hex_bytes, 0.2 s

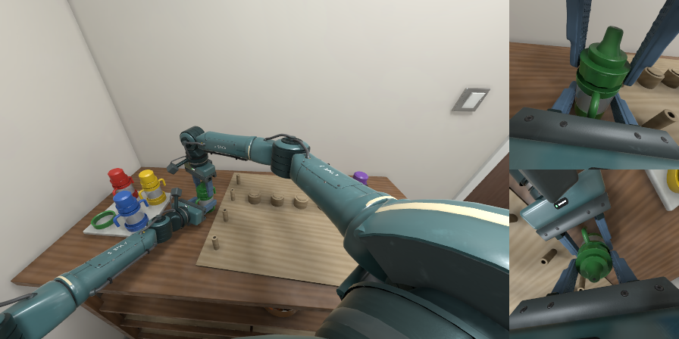R -189 418 487, -1 100 1, -81 -1 59, 56. L -189 475 487, 39 31 87, 91 2 -41, 57. Base. Head -35 34. Camera 1338, 0 56 83, 100 0 0

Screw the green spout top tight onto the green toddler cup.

7F78058047FE7F7D2D934800800800800800800914800800800800800
